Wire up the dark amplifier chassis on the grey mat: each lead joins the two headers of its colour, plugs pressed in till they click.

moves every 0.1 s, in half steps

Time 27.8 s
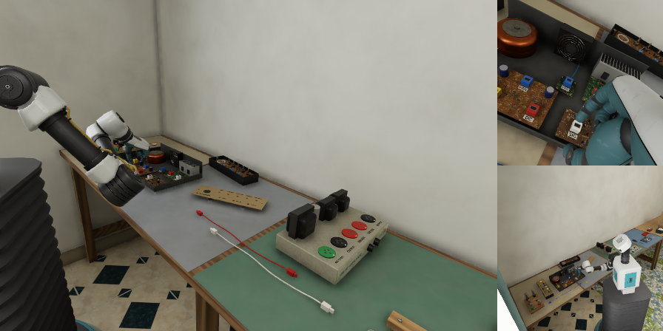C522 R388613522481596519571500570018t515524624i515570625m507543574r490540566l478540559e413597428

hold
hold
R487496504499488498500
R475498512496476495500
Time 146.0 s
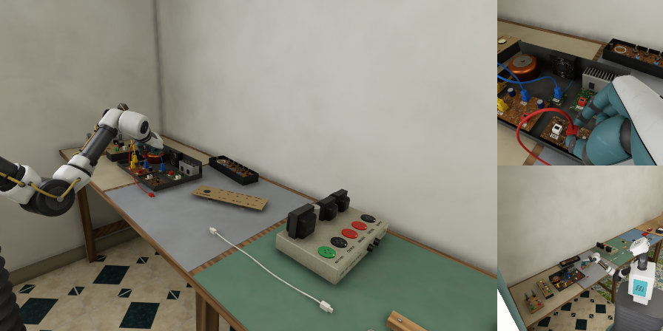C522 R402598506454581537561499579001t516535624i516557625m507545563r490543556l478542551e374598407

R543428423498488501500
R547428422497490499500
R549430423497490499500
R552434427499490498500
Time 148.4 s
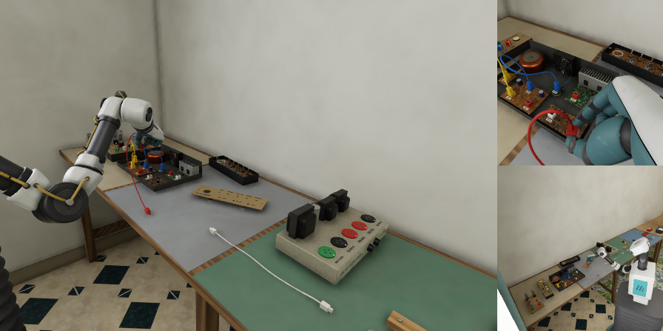C522 R406588491450581531552500585001t516535624i516556625m507545563r490543556l478542551e391595394

R445556566501510502500
R455560569501512502500
R462564571502514499500
R462564573502514499500
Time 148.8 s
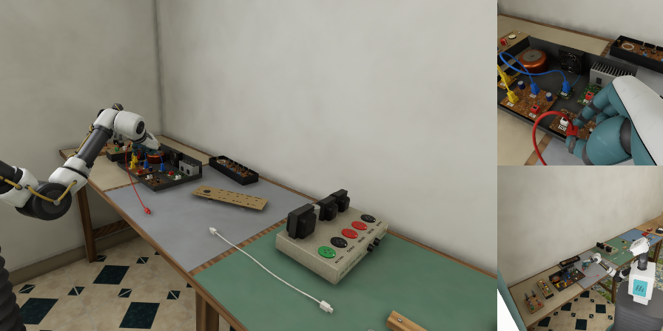C522 R397600505452581535559500581001t516535624i516556625m507545563r490543556l478542551e372600405

R462564573502514499500
R465562574503516501500
R468558577503516501500
R473552580500516500500
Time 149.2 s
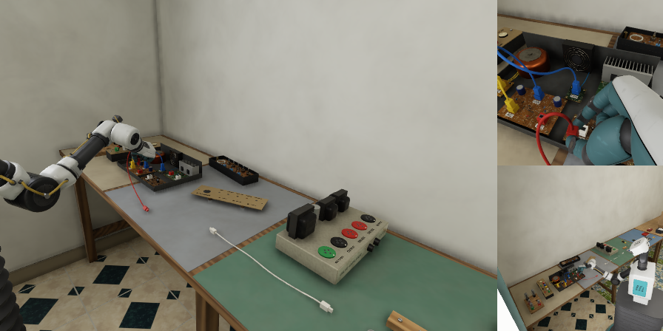C522 R391613520455580540566500575001t516535624i516556625m507545563r490543556l478542551e359599414

R478544583500516500500
R483536579500514500500
R487526565500512500500
R490516547500510500500
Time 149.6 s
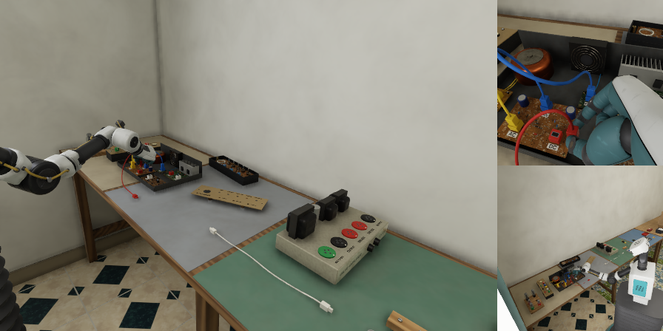C522 R387620535458580543572501569001t516535624i516556625m507545563r490543556l478542551e355591424

R495506525
hold
R500496500
hold
hold
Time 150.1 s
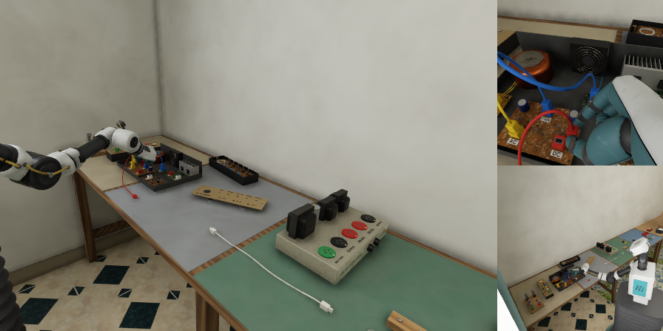C522 R387621537459580544573501568001t516535624i516556625m507545563r490543556l478542551e354588426

R492502507501500497500
R483508514503500495500
R476514522505498494500
R476516522505498494500
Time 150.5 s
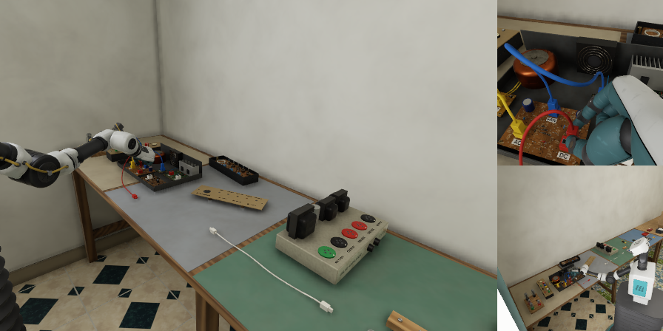C522 R384624540460580545573498568001t516535624i516556625m507545563r490543556l478542551e353587427

R482516516
R491512505501500497500
R497508499
R497506499
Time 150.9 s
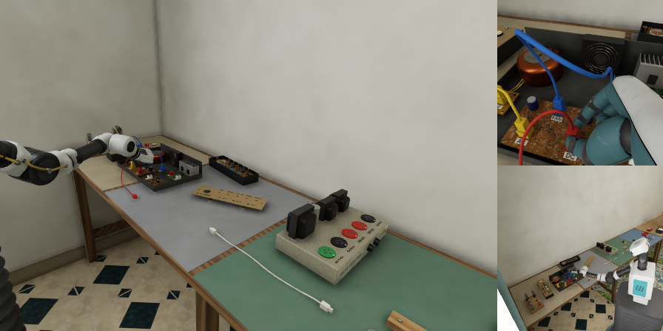C522 R383627542462580545573496569001t516535624i516556625m507545563r490543556l478542551e352586429

R497506499
R497504499
R497504499499500498500
R497504499498498494500
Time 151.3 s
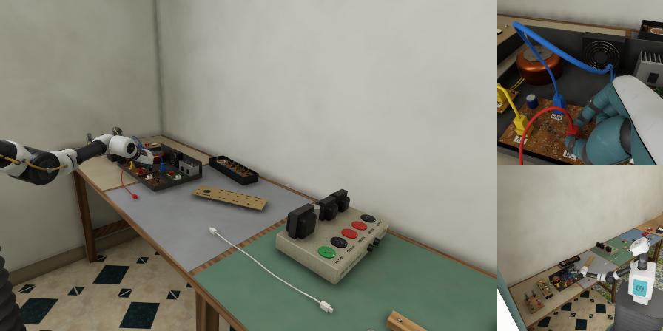C522 R383627542462581545573496569001t517535624i516556625m507545563r490543556l478542551e352586429

R494506502495496491500
R494506502494496489500
R496506499496498495500t499512496i502487495
R497506497501502502500
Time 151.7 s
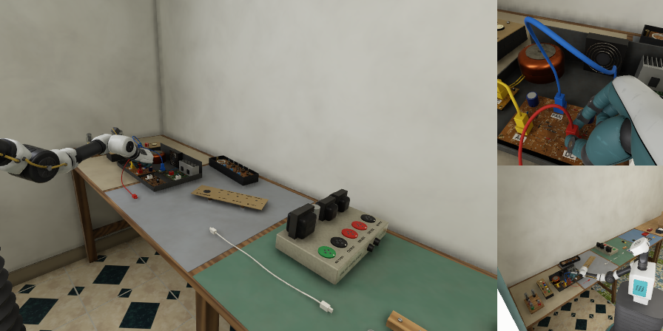C522 R382628542465583543571494570001t517535624i516556625m507545563r490543556l478542551e351585430

R499506496
hold
hold
hold
R497506497502500499500t500523491i504478489m500500501r500500501l500500501
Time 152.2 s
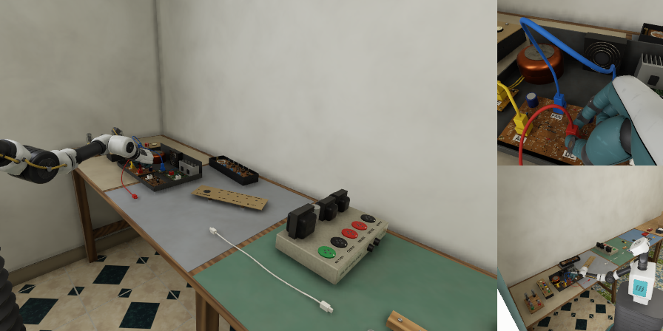C522 R383628542464582544572494569001t517535624i516556625m507545563r490543556l478542551e352585429

R496506495504500501500t502535483i507466480
R498506494508500499500t503538480i508464477
R498508494508500499500
R498510494508500499500m500500499r500500499
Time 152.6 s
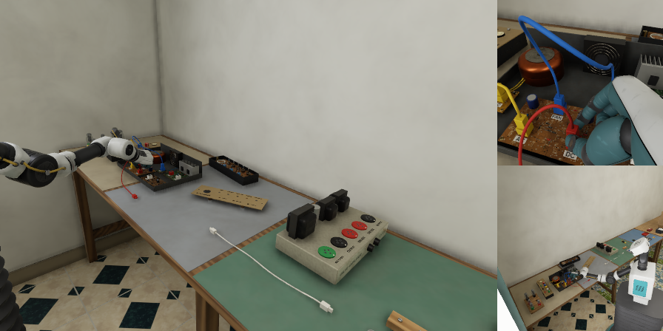C522 R382628542464580548572491569000t517536624i516556625m507545564r490543557l478542551e351588428

R496512495506500500500
R496516495504498501500
R497518497
R497520497
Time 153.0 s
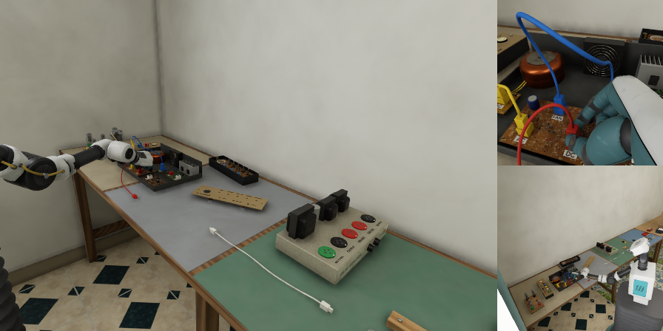C522 R383628541463577552571488569000t517536623i516556625m507545563r490543556l478542551e351589426

R495522497497498499500
R495524497
R495526497
R495530497
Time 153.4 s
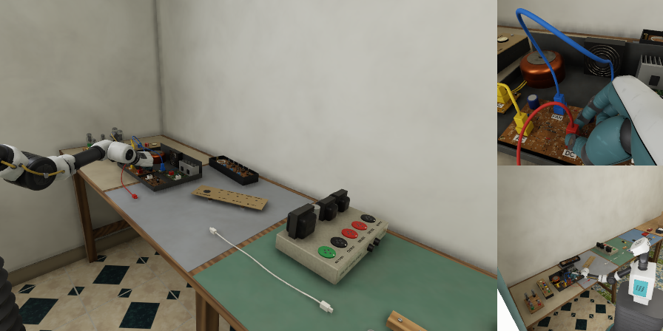C522 R383629541464577552571487569000t518536623i516556625m507545563r490543556l478542551e351589426

R495532497496498501500t501536481l500500499
R494528495t503537480
R494530495496498499500
hold
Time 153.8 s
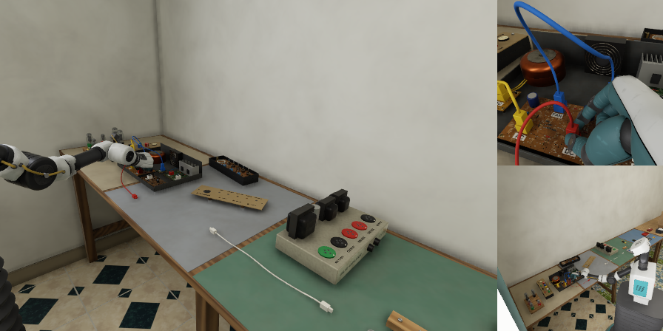C522 R383630541463577552570486570000t518536623i516556625m507545563r490543556l478542551e352589426

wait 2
R492522496t501520492i504480491
R492514494t500499500i500499500
R492508494t500498500i500502500
R492502494t500495500i500503500
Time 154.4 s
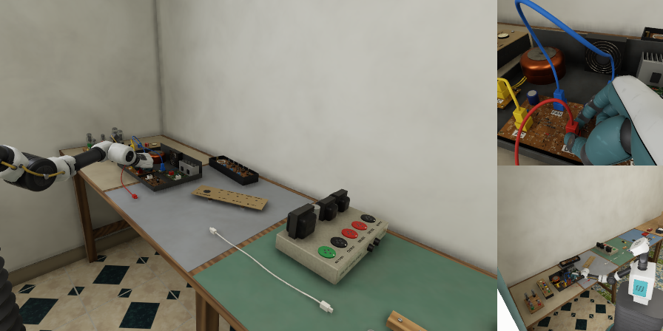C522 R382631541463578551570488570002t519536623i516560626m507545563r490543556l478542551e351590426

Rt499489500i500508499m500500502r500499502l500499501
R494490495t497489501i499510500m500500504r500497503l501497503
R499478492i499510499m500499504r500498506l501499504
R508466485t498497501i500504500m499498508r500499504l501498504
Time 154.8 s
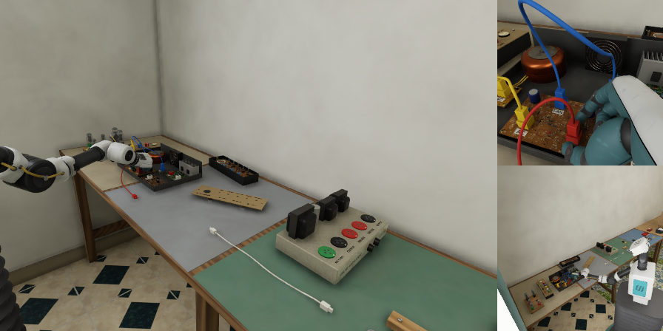C522 R382630540463578550570488570017t517525624i515569625m507545566r490540559l478540553e351590425

R521454468m499499507l501499505
R532446448t499500500i500499501r500500502
R542446428r500500502l500501503
R545448418m500500502r500500502l500500502
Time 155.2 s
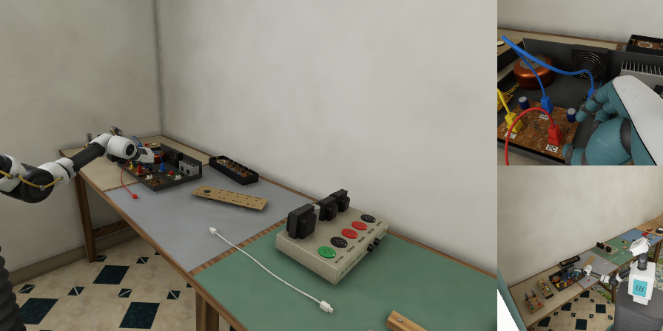C522 R387622533463578550570488570018t516524624i515571625m506543573r490540562l479539558e352596418

R543452423i500499500r500500502
R534456437r500500502
R519470462r500500502
R505486484
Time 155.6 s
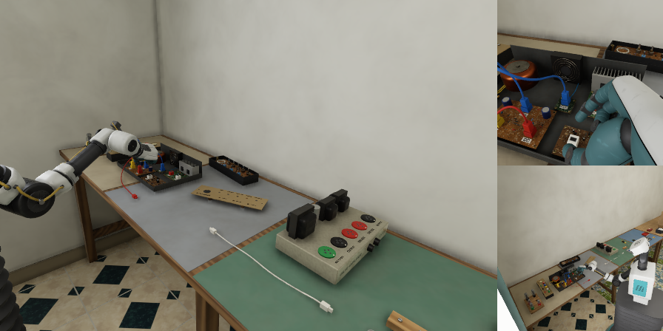C522 R396613519463578550570488570018t515524624i515570626m506543574r490540565l479539559e358601410

hold
hold
hold
R509496474492500494500
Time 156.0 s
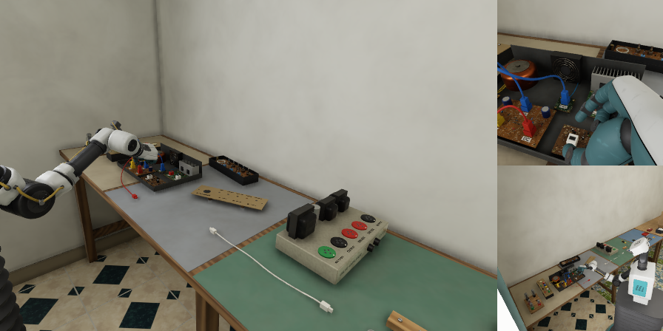C522 R395613519463578550570488570018t515524624i515570626m506543574r490540566l479539559e358601410

R520496445484502488500
R535494411475504481500
R541496390470504478500
R546496380467504475500
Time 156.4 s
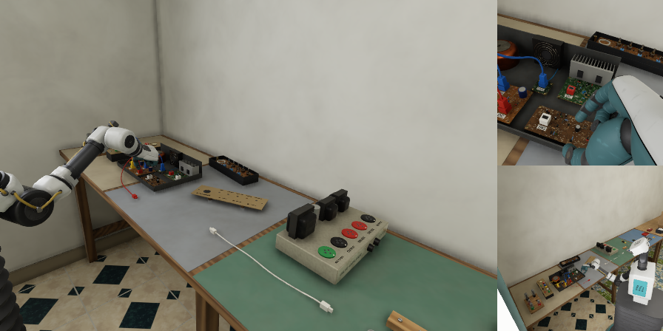C522 R402613503473588539570491570018t515524624i515570626m506543574r490540566l479539559e360605404

R547498378464506474500
R547498378464506474500
R547500376464506474500
R547500378464506474500
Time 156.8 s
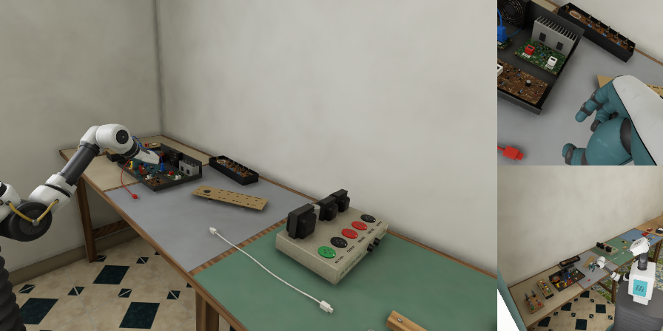C522 R413613479491598518572494569018t515524624i515570626m506543574r490540566l479539559e366608393

R548500380462508474500
R547498384465508476500
R544500389465506476500
R536500402471506480500
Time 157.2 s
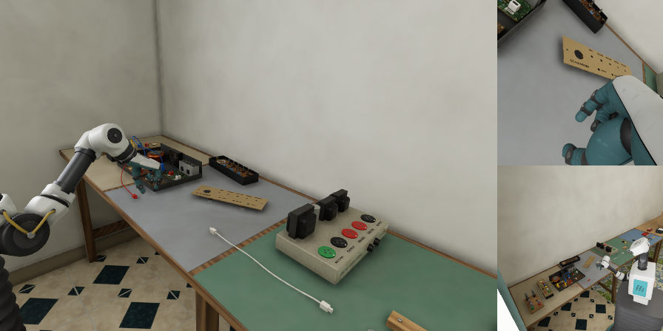C522 R422614458506600498574497567018t515524624i515570626m506543574r490540566l479539559e373609380

R528500422476506483500
R516498453
hold
R499496498
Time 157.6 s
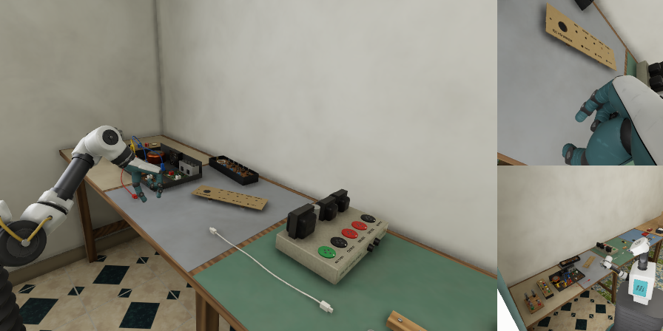C522 R428614444516598485576498565018t515524624i515570626m506543574r490540566l479539559e376609373

hold
hold
B502502500
B507509502
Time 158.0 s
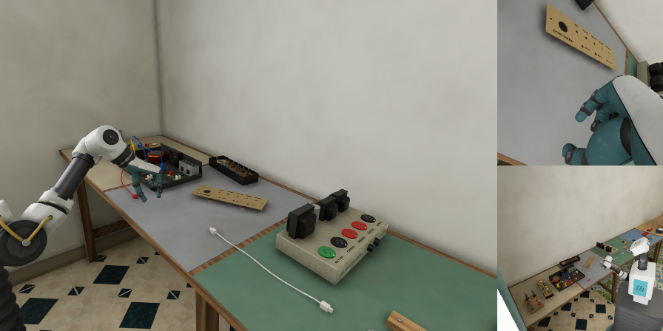C522 R428614445515598485576498565018t515524624i515570626m506543574r490540566l479539559e376609374

B514519504
B522528507
R493496511497500499500 B529537509
R496498508 B535544510
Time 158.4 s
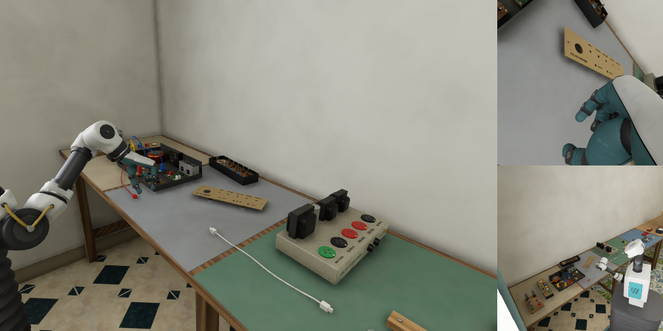C522 R419614458516598485575498566018t515524624i515570626m506543574r490540566l479539559e368609387

B539549511
B541552512
B541553512
B540551511
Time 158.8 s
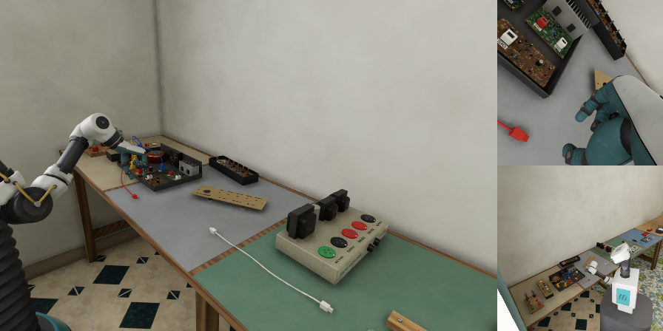C522 R402614486517597485573499569018t515524624i515570626m506543574r490540566l479539559e353609412

B537548511
B534544510
B529537509
B522528506
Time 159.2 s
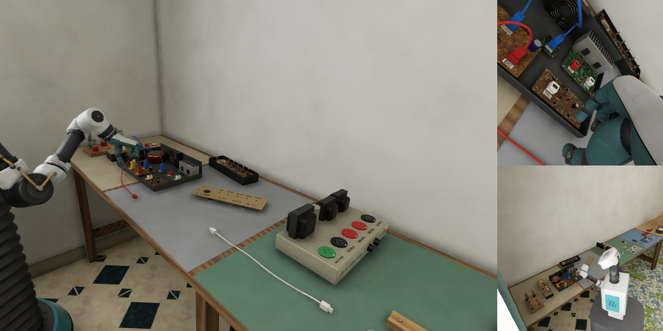C522 R384614511517597485570499571018t515524624i515570626m506543574r490540566l479539559e340609433

B514519504
B507509502
hold
R501498497
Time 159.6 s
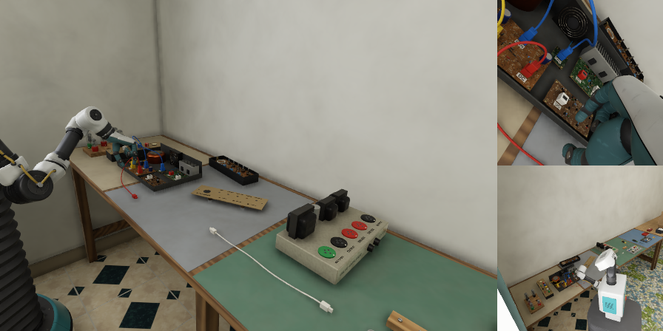C522 R382614514517597485570498571018t515524624i515570626m506543574r490540566l479539559e337609439

hold
hold
hold
hold
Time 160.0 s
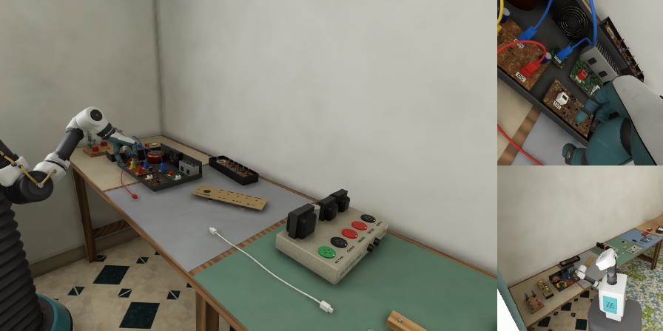C522 R382614514517597485570499571018t515524624i515570626m506543574r490540566l479539559e336609439

hold
hold
R508498479494502495500
R520498456488504489500
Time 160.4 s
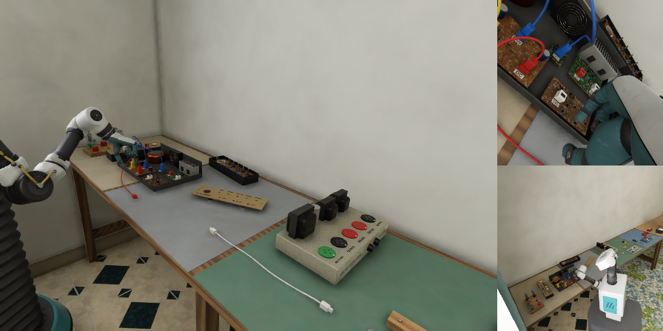C522 R383614512519597483571499571018t515524624i515570626m506543574r490540566l479539559e337609439

R533500431482506483500
R542500415477506480500
R545508412474506479500
R540514422477506482500
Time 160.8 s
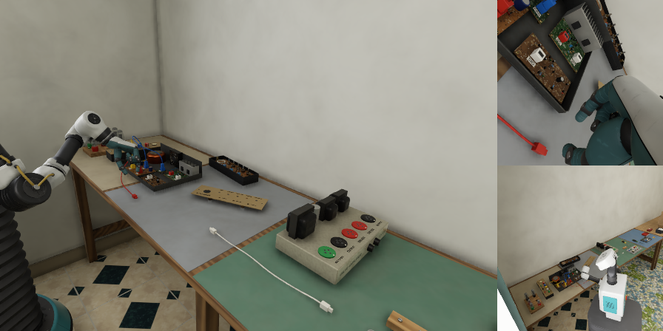C522 R392616496530590468573500568018t515524624i515570626m506543574r490540566l479539559e344606426

R525528448484504488500
R512534471491502492500
R501526491
hold
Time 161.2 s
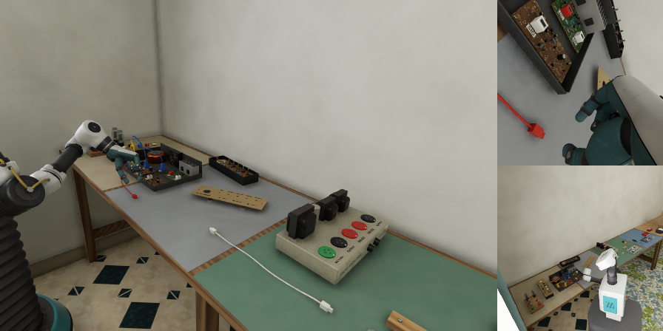C522 R395621490534587463574500567018t515524624i515570626m506543574r490540566l479539559e345605418

hold
hold
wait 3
R497496503
hold
